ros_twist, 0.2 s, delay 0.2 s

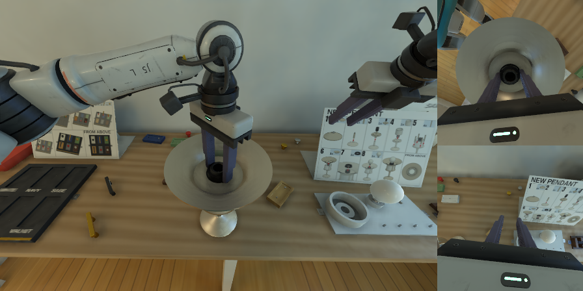R 528 -332 330, 53 -5 -85, -14 -99 -3, 36. L 422 1 250, 1 0 -100, 75 66 0, 53. Base. Head 0 39. Camera 155 1 542, 78 0 -63, 0 -100 0

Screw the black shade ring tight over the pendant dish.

right_twist: {linear: {x: -0.038, y: -0.188, z: -0.113}, angular: {x: 0.22, y: 0.41, z: -0.39}}
right_gripper: {position: 0.103}
left_twist: {linear: {x: 0.000, y: 0.000, z: 0.105}, angular: {x: 0.00, y: 0.00, z: 1.29}}
left_gripper: {position: 0.079}
cmd_vel: {linear: {x: 0.000, y: 0.000}, angular: {z: 0.00}}
head: {pan: 0.00, tilt: 0.00}
